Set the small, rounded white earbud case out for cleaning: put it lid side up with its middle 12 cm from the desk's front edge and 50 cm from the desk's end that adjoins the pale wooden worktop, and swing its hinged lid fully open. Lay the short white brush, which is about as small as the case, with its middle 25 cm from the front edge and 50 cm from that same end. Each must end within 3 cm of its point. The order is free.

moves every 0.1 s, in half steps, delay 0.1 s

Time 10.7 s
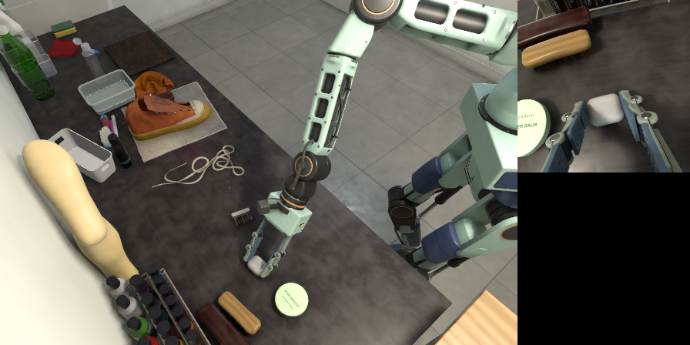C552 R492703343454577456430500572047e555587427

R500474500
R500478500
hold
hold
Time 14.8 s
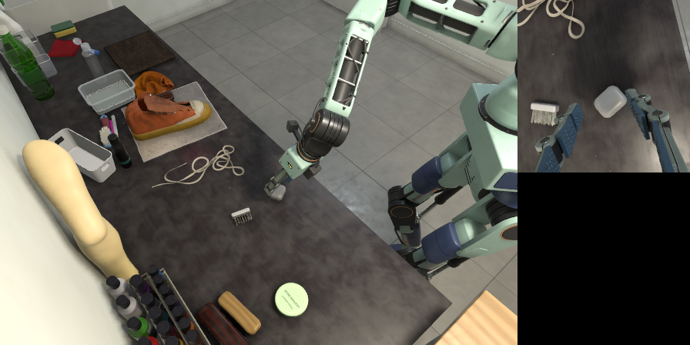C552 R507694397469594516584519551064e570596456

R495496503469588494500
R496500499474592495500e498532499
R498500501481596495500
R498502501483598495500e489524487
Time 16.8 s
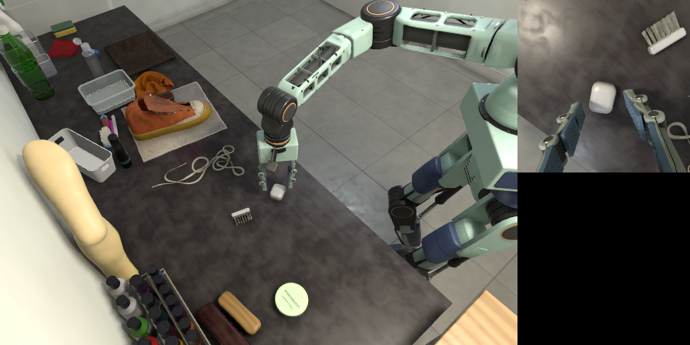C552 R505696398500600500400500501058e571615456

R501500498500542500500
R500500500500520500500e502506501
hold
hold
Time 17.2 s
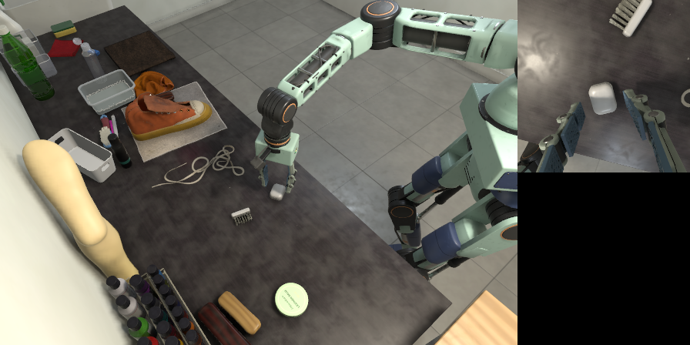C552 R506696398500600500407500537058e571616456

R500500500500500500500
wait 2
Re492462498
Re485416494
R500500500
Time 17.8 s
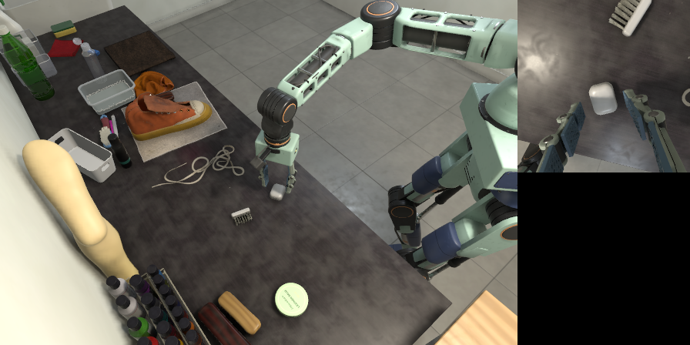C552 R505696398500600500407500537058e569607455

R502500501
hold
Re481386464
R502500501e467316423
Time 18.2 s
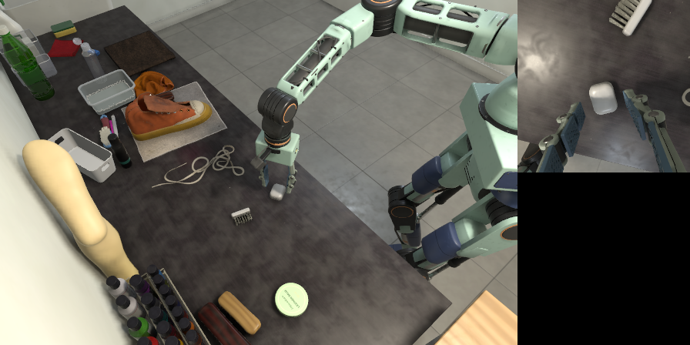C552 R506697397500600499407501537058e567596452

Re479364424
Re491426442
Re490440444
R500500500e489448439
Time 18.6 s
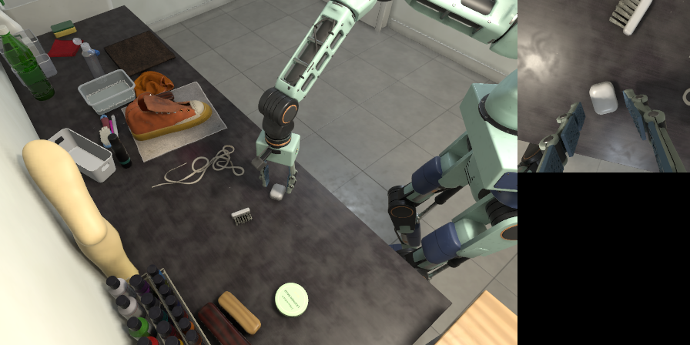C552 R506696398500600500407500537058e564576441

R500500500501500498500e491456440
R499500502e493462440
Re494466438
Re496472445
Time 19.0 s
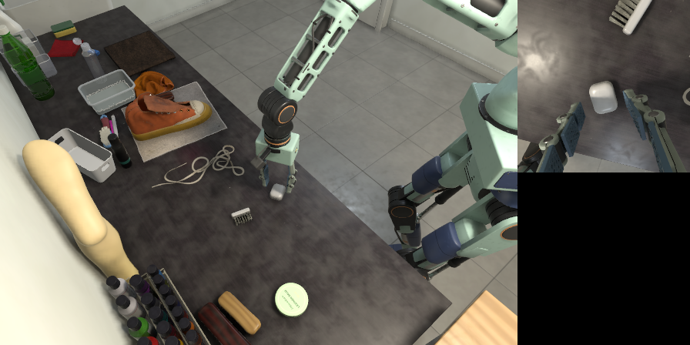C552 R506696398500600500407500537058e562564424

R499498502
hold
hold
hold
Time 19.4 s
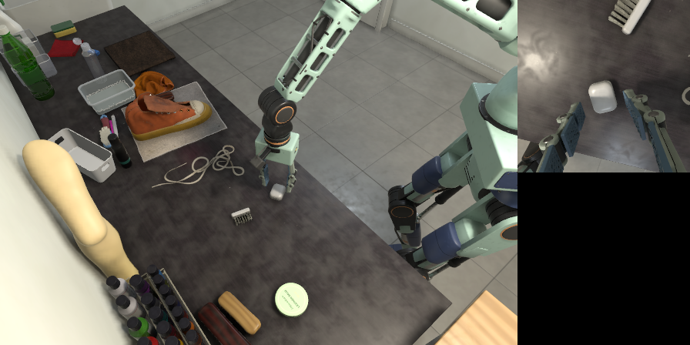C552 R505696398500600500407500537058e562562421

R501506498500502500496
R501514496500502500493
R500518494
R500520494
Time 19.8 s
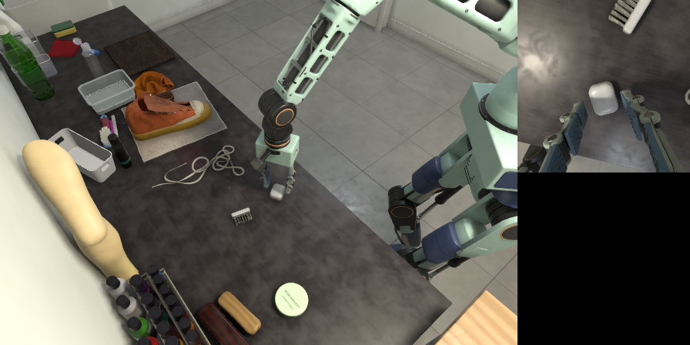C552 R505698397500600500407500538051e561564420

R501518496
R500514500
R499510502
hold
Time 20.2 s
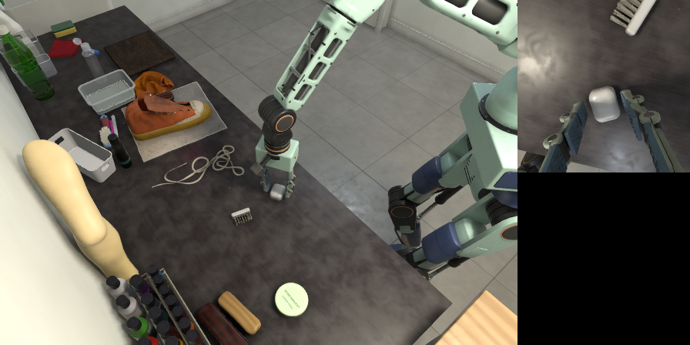C552 R505702397500600500407500537051e560566419

R500502500
R500500500500500500476
hold
hold
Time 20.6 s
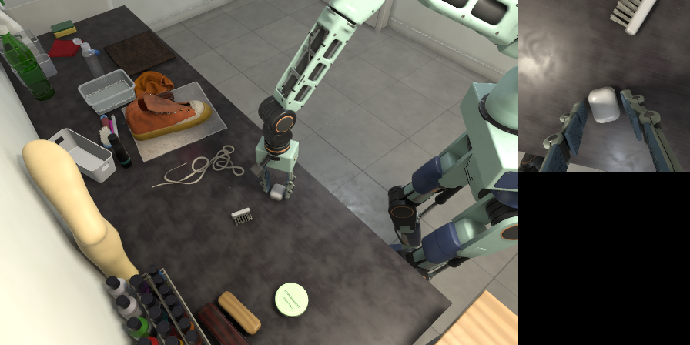C552 R505702397500600500407500537044e560566419

hold
hold
hold
hold
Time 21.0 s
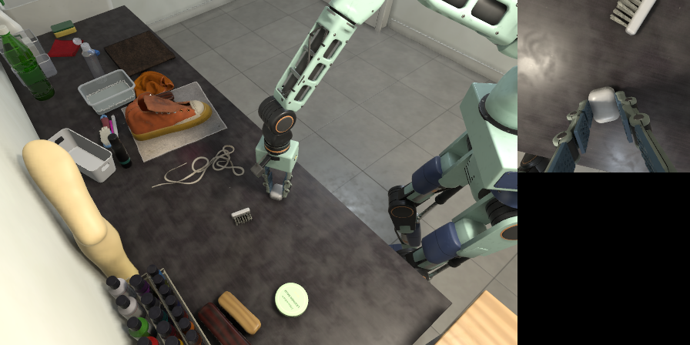C552 R505702397500600500407500537035e560566419

R500494500500500500504
R500490500
R500486500
R500486500
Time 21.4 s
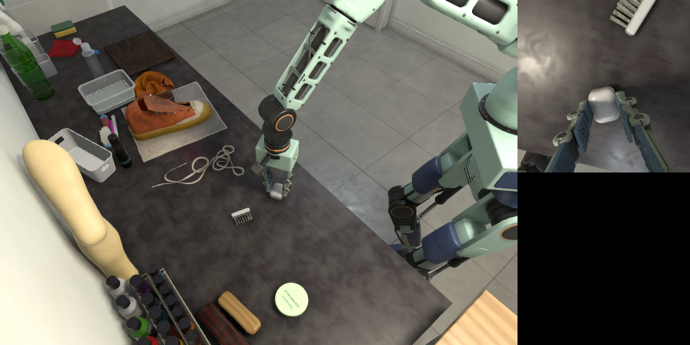C552 R505700397500600500407500537035e560565419

hold
R500498500
hold
hold
R501498502493502504500
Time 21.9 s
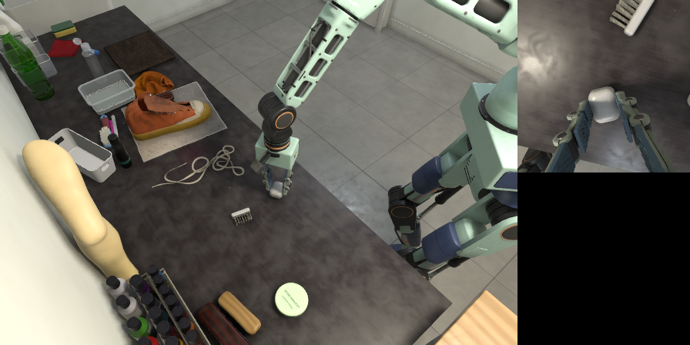C552 R505699397500600500407500537035e560564419

R503496505485504509500
R504492509474508512500
R503492511463510515500
R504492516456510519500
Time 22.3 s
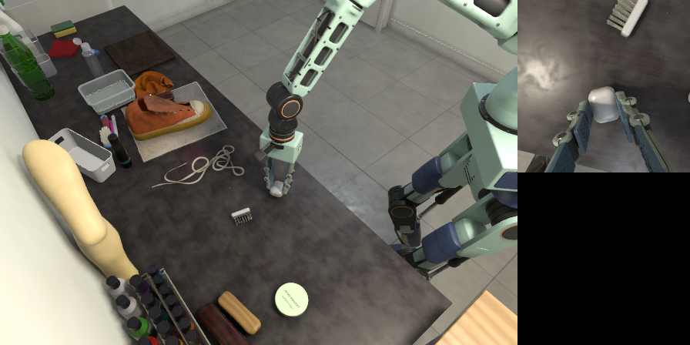C552 R506698398491598482409500542035e566563434

R506494518455510523500
R506496516454510525500
R507496514452510525500
R505498514454508525500
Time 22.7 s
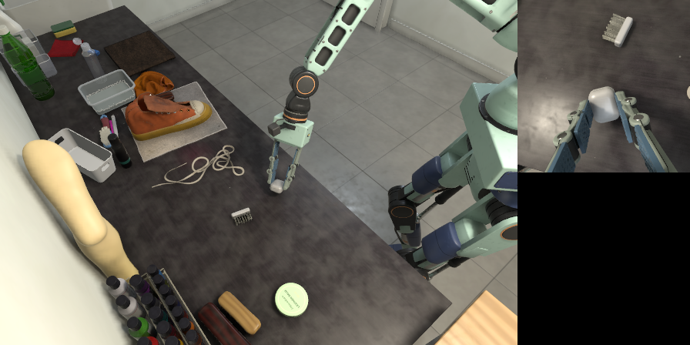C552 R507697402475586456412500548035e577572457

R507502514454508527500e628660619
R507504514455508527500
R506506516455508527500
R505510514457506528500
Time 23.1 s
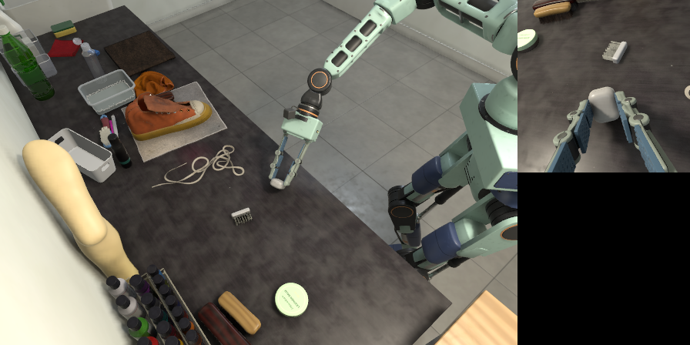C552 R509697405458561433415500553034e603603482

R505514512457506528500
R506514510464504526500e576646464
R505514505474504520500e540594465
R504514501485502510500e514546479
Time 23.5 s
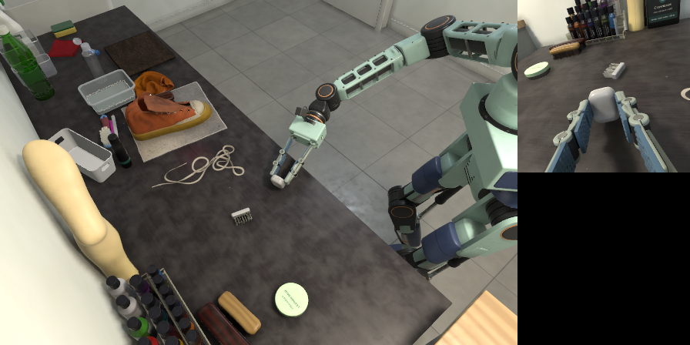C552 R510700408445527421418499557034e627644479

R502514501493500502500e498514493
R500510500e492498500
Re493492502
R501502498
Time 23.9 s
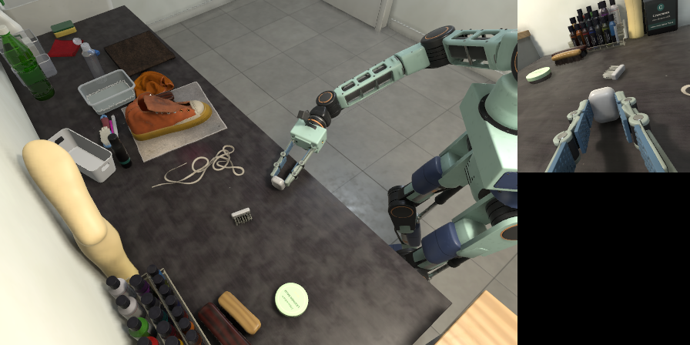C552 R510702408445524420418500557034e627646477

hold
hold
R500502500e495496503
Re491492504
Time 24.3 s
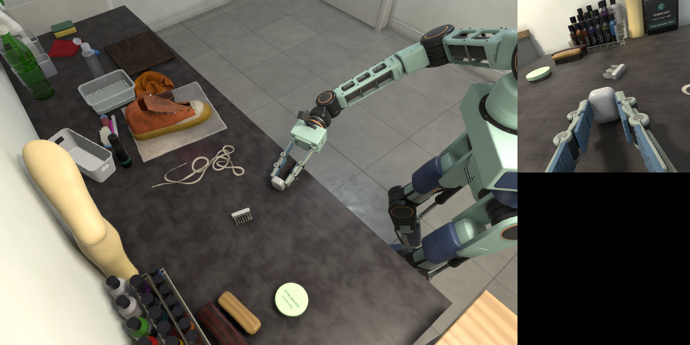C552 R510703408445524420418500557034e626645478

R500504500500500500500
hold
hold
R501504502
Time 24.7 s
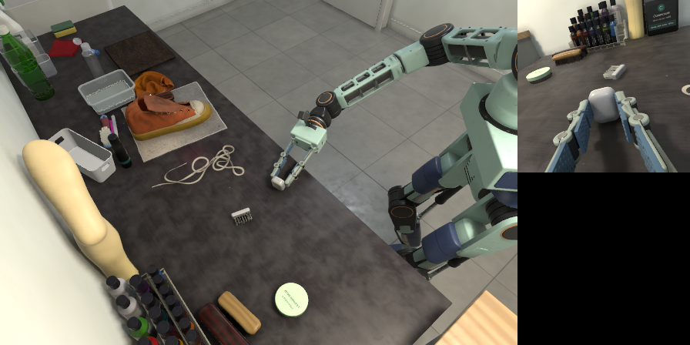C552 R510703408445524420418500557034e625645478

R503504505e497488505
R504504507e496480509
R506502508503500497500e495476511
R506502508508500494500e494468515
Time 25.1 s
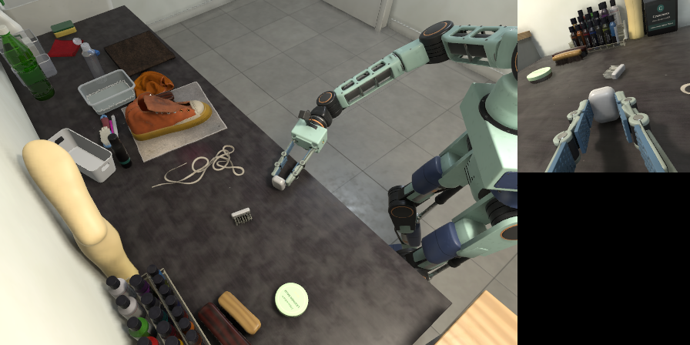C552 R511703410445524420418500557034e625642479

R506500508510500492500e489456518
R504500507513500491500e480438522
R503498505518500488500
R503494505523500483500
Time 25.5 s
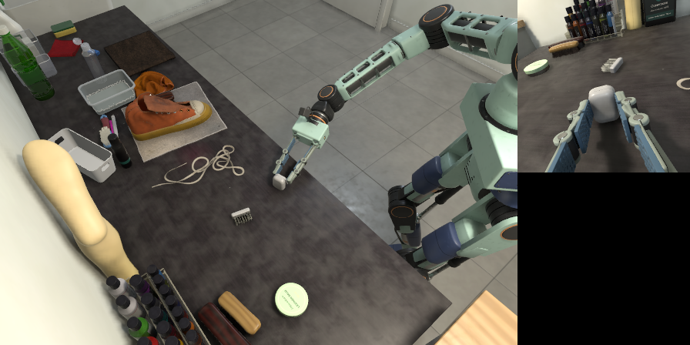C552 R512702411446536424418500557034e621629484

R503490503525498482500
R501488502528498479500
R500486500531498477500
R501488498532496480504
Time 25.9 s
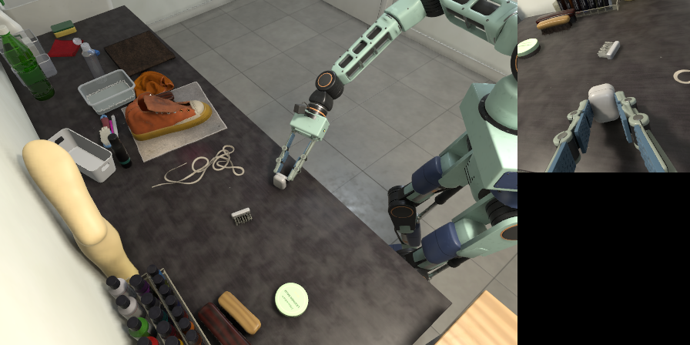C552 R512700412453556432418500557034e612611485

R499490498532492480500
R495490497533490478500
R493490496538490475500
R493490494540488475500
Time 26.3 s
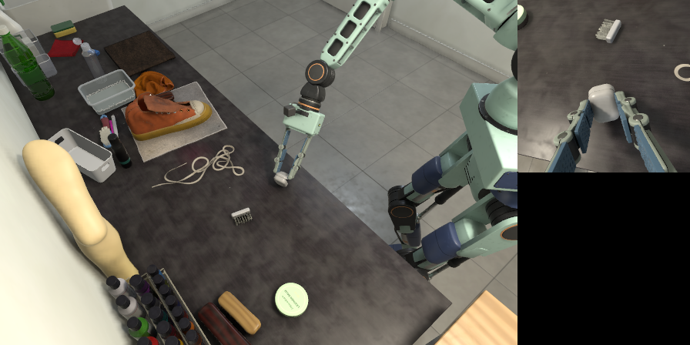C552 R512698411467578446415500552034e593582474

R492490492541486478500
R490490489541486480500e424424356
R491490487542484480500e434444350
R489492487544484481500e443462348
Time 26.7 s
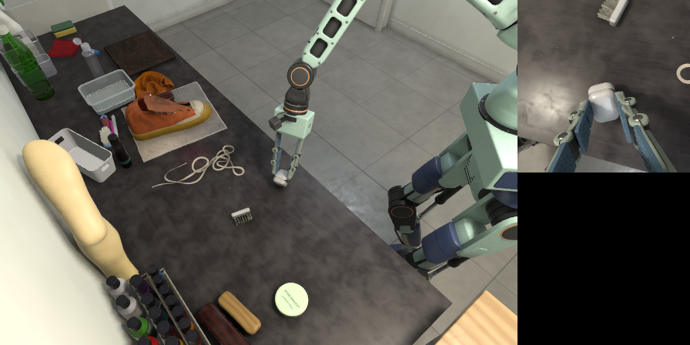C552 R510695409485594470410500543033e574561445

R490496483544486481500
R493498481544488481500
R493500480546490483500
R494504478546490483500
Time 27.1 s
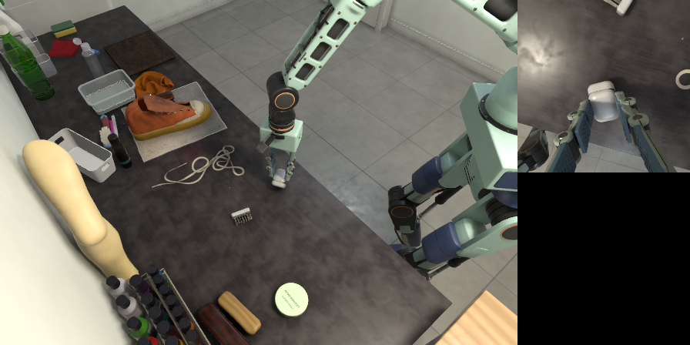C552 R507694404502600506406500533033e562557406

R494508478546492483500
R494514476546496483500
R492516475545498485500
R492516475545498487500
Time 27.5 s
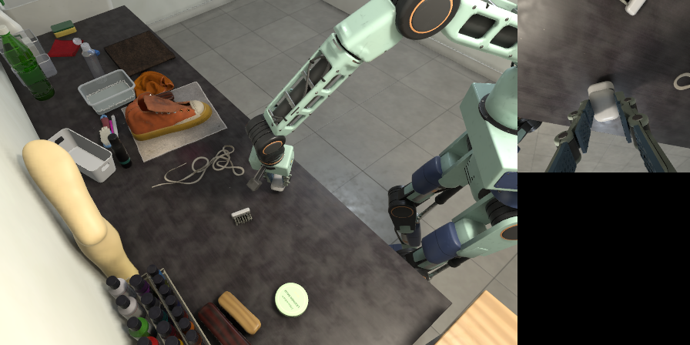C552 R506695399512593534405501530033e559565386

R494516478540498488500
R495516480536500489500
R494516484531500492500
R495514486527498493500
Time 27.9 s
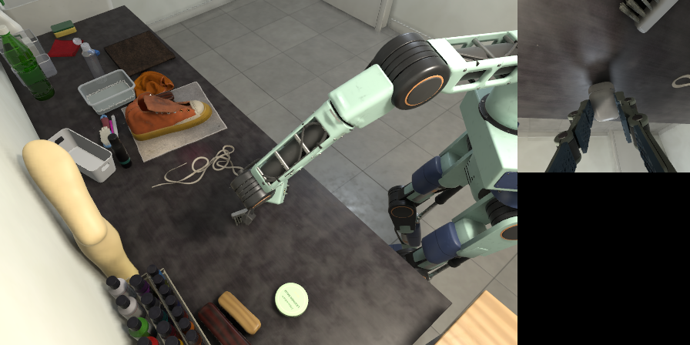C552 R504698394520576562405500530033e557590367

R497512489522498494500
R498508493514500495500
hold
hold
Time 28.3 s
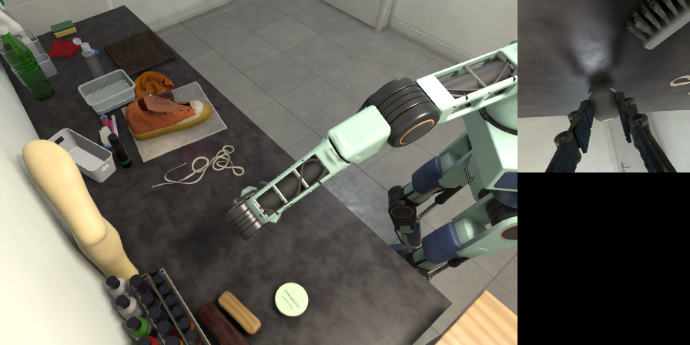C552 R503700392522568570405500530033e557602363

hold
R502502501500500500525
hold
hold
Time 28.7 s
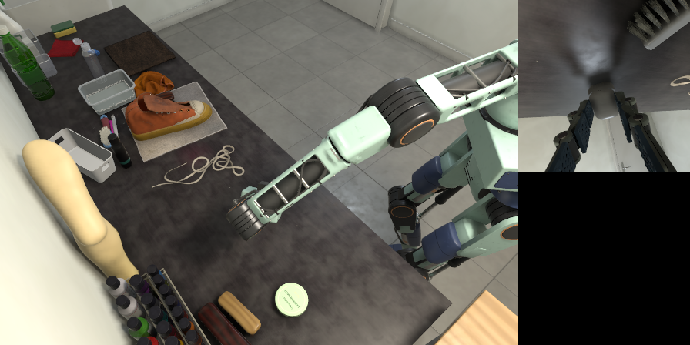C552 R504700392522568570404500530043e557602363

hold
hold
hold
R499500502496500501500
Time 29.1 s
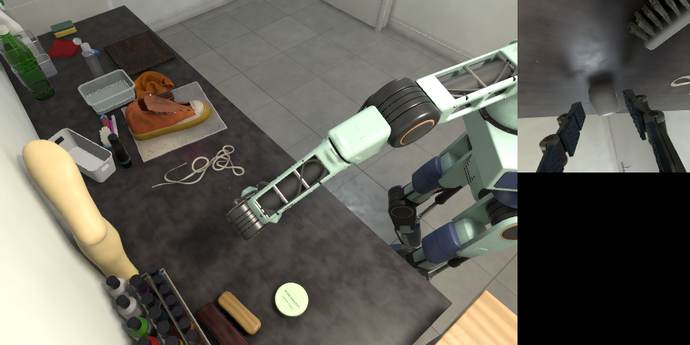C552 R504700392522568570404500530058e557602363

R500498506489500503500
R503494511480500507500e494424530
R506490516468500510500e495398544
R507488520460500512500e501386558
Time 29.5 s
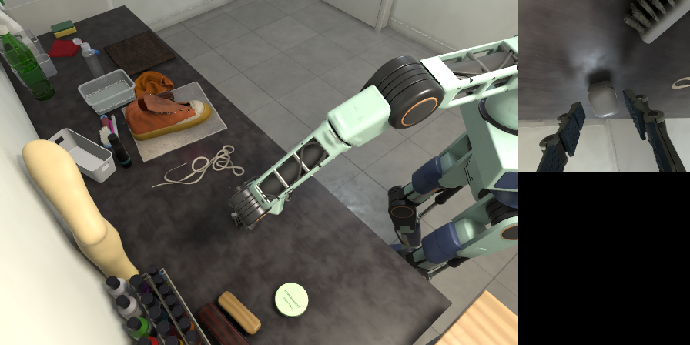C552 R504699394518578559404500529058e557587369

R509490521455502515500e505390576
R509492521453502514500
R508494523453500514500
R507498520455500513500
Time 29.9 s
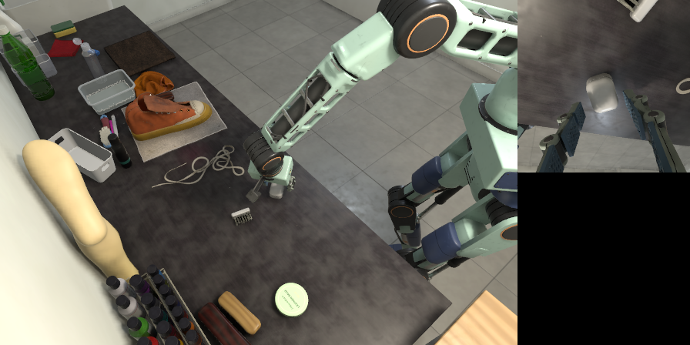C552 R506697398510594533405500530058e558570382

R507500520453500512500
R506502522453500514500
R508502523453502514500
R508502523453502514500
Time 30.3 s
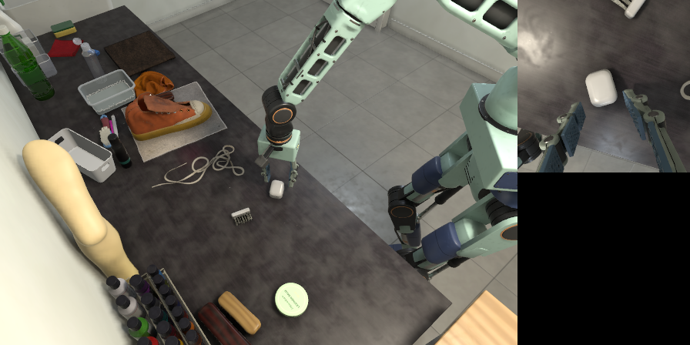C552 R508698404498600495405500530058e563559415

R505502520453500514500
R505504520455500513500
R507506520455500513500e558566656
R504506516462500511500e557570629
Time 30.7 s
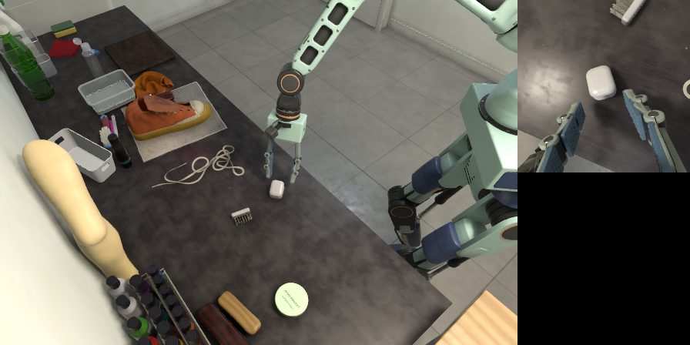C552 R509698408488592463405500530058e572567447

R503504513473500509500e543556586
R503502505484500504460e525534546
R501502502493500502460
R500502500498500499460
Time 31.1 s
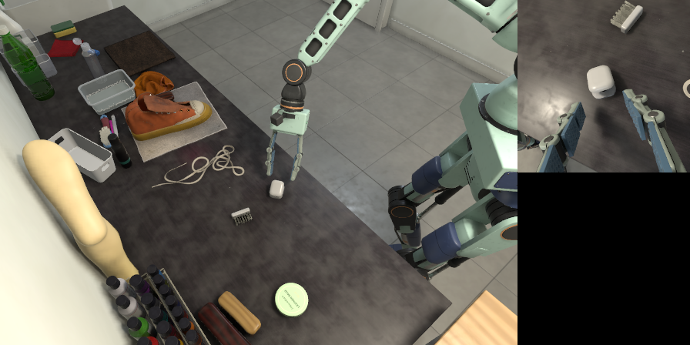C552 R509698410484586451405500530050e579575460

R501502498500500500463
R500500500500500500500
hold
hold
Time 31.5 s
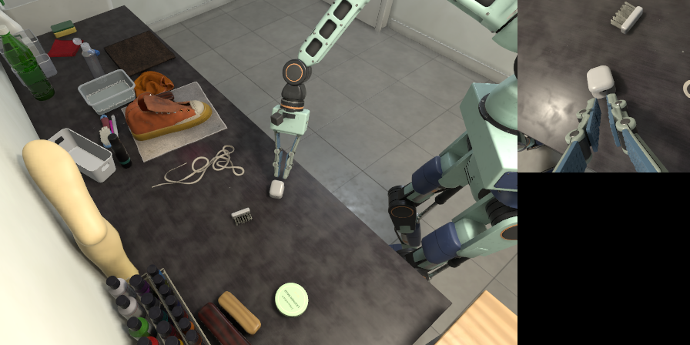C552 R509698410484586451405500530013e579575460

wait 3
R497506497500498500500
R494510492500496500500
R491512487500494500500
R491508485502494501500
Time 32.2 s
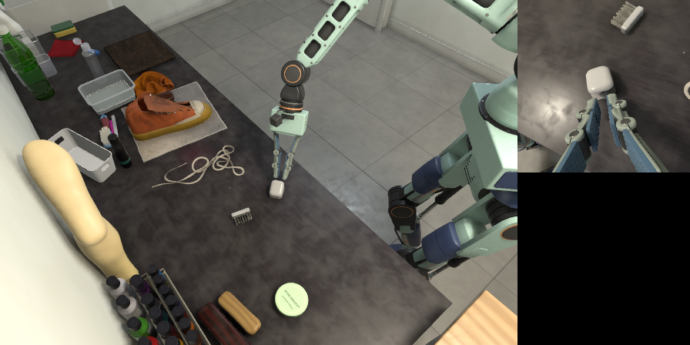C552 R508700409486586450404500528013e577577459

R492494483502496499500
R494482482504498499500
R495476480504500499500
R495478478504500499500
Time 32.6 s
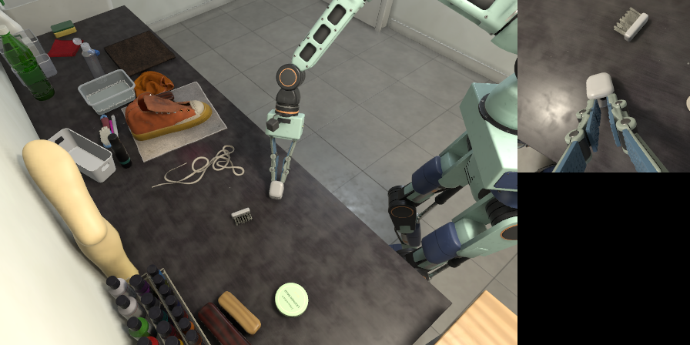C552 R507698405487587452403500525013e575573455

R492482475504500499500
R492486475505500497500
R494490476505500497500
R494494476504500499500
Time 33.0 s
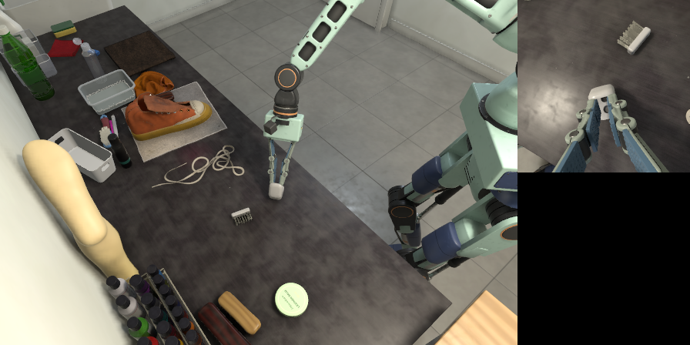C552 R506695401488588455403500525013e573570450

R495500480
R495502486502500501500
R497502489
R499502489
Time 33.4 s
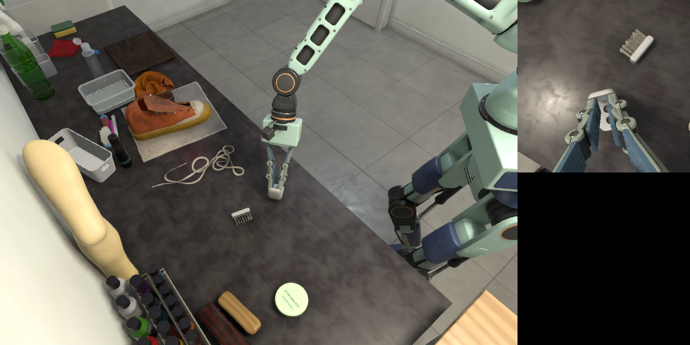C552 R504694396489590457403500525013e570568445

R498502493
R497502495501500498500
hold
hold
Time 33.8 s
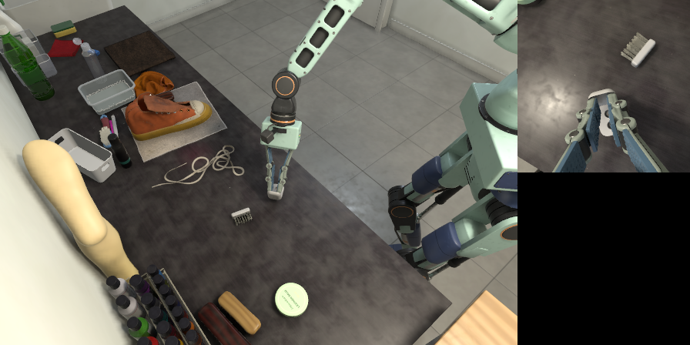C552 R504694394489590457403500525013e569568444

hold
R501498502
R502496507500500500504
R505490514
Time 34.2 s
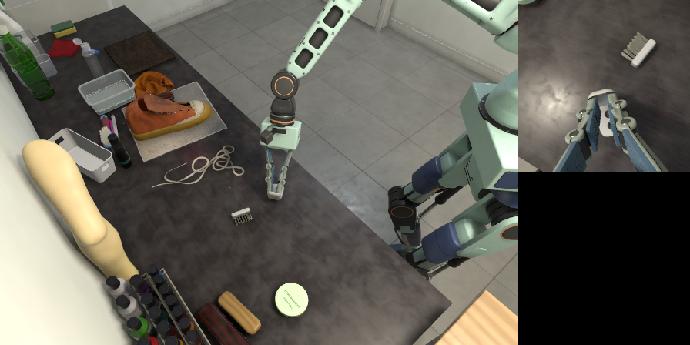C552 R504694395489590457403500525013e569568444

R506480518500500500515
R507464520499502502500
R511450520499506502527
R523440514499514502500
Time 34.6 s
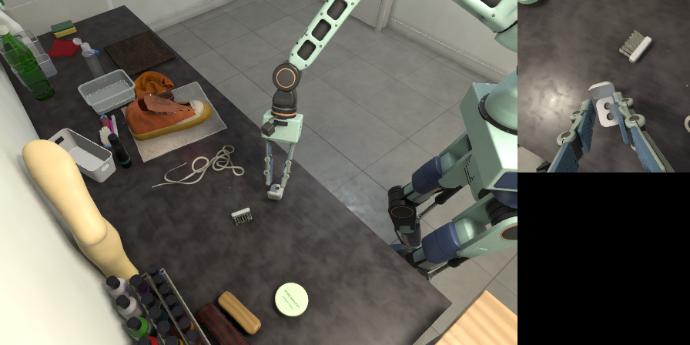C552 R505690398488590457403500526028e572564446

R536434512497524503538
R545432510495532505500e571430515
R546438506495534505521e572434509
R536454503497526503500e556450500
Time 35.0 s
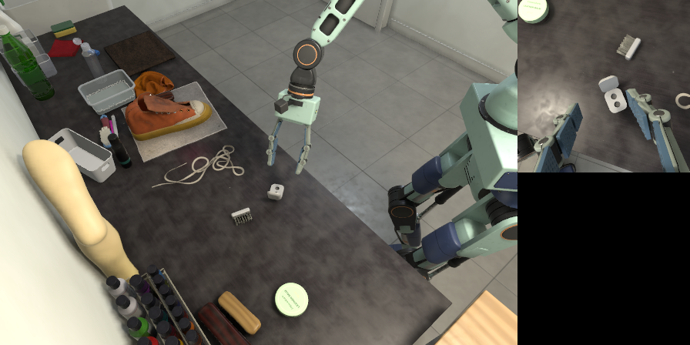C552 R512676401478588459409497542072e585549448

R524472502498516501500
R512488501498508499500
hold
R498500499
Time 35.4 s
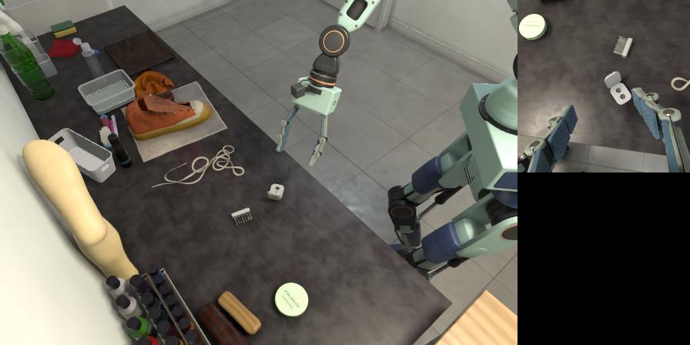C552 R518668402471587461417497555080e594541447

hold
hold
hold
hold
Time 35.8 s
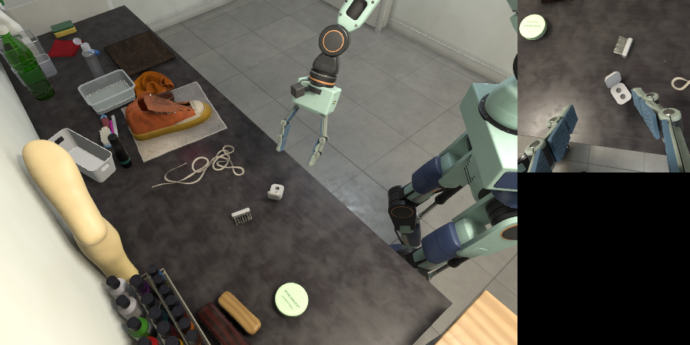C552 R518668402471587461416497555080e594541448

hold
hold
hold
hold
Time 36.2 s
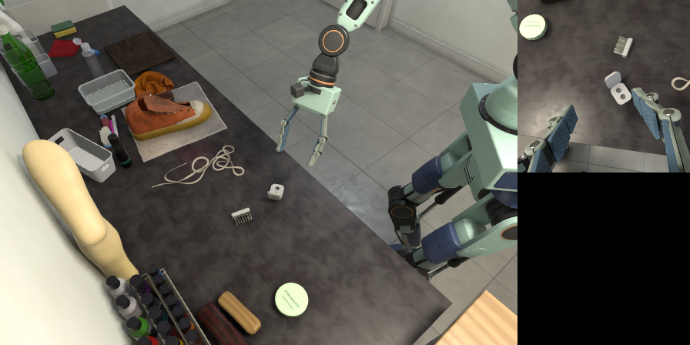C552 R518668402471587461416497555080e594541448

hold
hold
hold
hold
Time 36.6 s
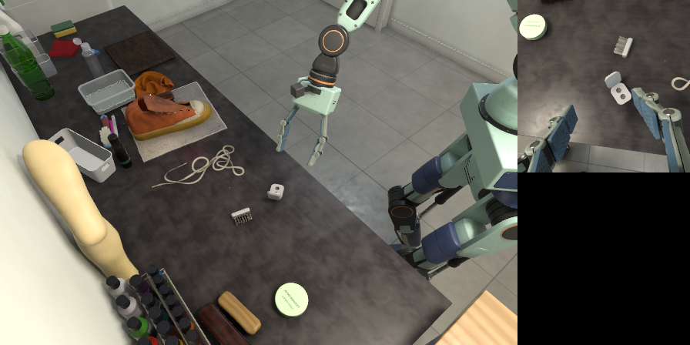C552 R518668402471587461416497555080e594541448

done
